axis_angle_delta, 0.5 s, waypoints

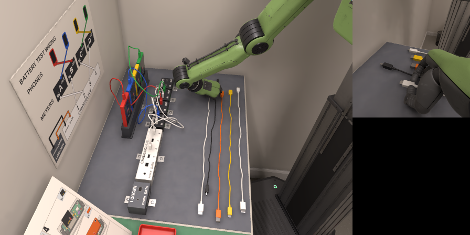R 273 -397 -3, -19 -45 -87, -93 37 1, 1, tips 18 35 106, 18 58 108, 6 43 65, -10 42 59. Base. Camera 644 462 824, -17 -66 -73, -97 25 0

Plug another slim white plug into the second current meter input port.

position: 2.7 -0.9 2.7; rotation: -0.62 -0.74 -0.27 15.9; gripper: 0.0; thumb: 0.0 0.3 -0.1; index: 0.1 -0.6 -0.2; middle: 0.0 0.1 -0.2; ring: 0.0 0.1 -0.3
base: 0.0 0.0 0.0
